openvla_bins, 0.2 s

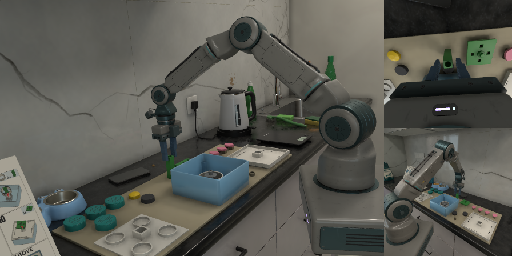R -81 99 1298, 8 97 24, 59 -24 77, 38. Base. Camera 506, -7 -97 -25

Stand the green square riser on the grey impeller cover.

129 137 130 128 128 128 87 128 128 128
